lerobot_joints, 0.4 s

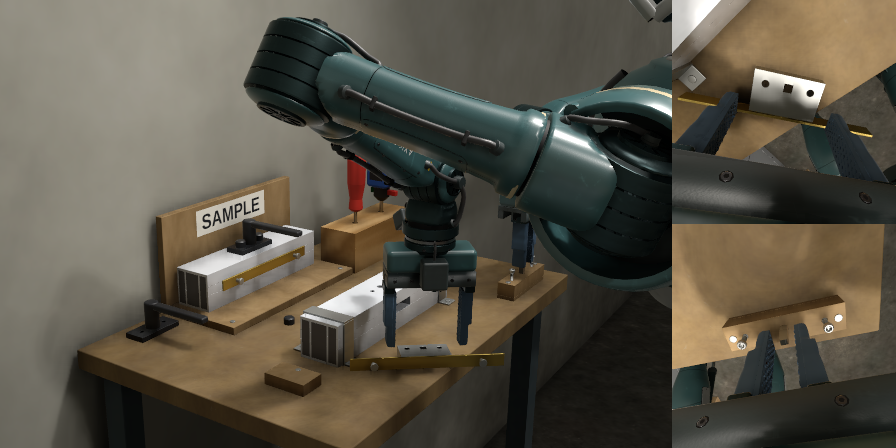R joints 94 69 -104 132 -96 82 -117, 329 -253 53, 0 0 -100, 1 -100 0, 20. L joints 111 22 -123 124 -86 60 44, 323 70 40, 0 0 -100, -78 -63 0, 82. Torso joints 369. Base. Camera -158 971 497, 54 -79 -29, -82 -57 0
{"right_j1.pos": 93.6, "right_j2.pos": 68.7, "right_j3.pos": -103.6, "right_j4.pos": 132.2, "right_j5.pos": -95.7, "right_j6.pos": 81.5, "right_j7.pos": -116.6, "right_grip.pos": 18, "left_j1.pos": 111.1, "left_j2.pos": 21.9, "left_j3.pos": -122.6, "left_j4.pos": 124.1, "left_j5.pos": -86.1, "left_j6.pos": 59.6, "left_j7.pos": 44.5, "left_grip.pos": 75, "t1.pos": 368.7, "forward.pos": 0.0, "left.pos": 0.0, "turn_left.pos": 0.0}

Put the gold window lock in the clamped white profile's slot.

{"right_j1.pos": 93.6, "right_j2.pos": 68.7, "right_j3.pos": -103.6, "right_j4.pos": 132.2, "right_j5.pos": -95.7, "right_j6.pos": 81.5, "right_j7.pos": -116.6, "right_grip.pos": 18, "left_j1.pos": 107.9, "left_j2.pos": 20.7, "left_j3.pos": -124.9, "left_j4.pos": 123.0, "left_j5.pos": -90.5, "left_j6.pos": 57.7, "left_j7.pos": 46.8, "left_grip.pos": 75, "t1.pos": 368.7, "forward.pos": -0.1, "left.pos": 0.0, "turn_left.pos": 0.0}
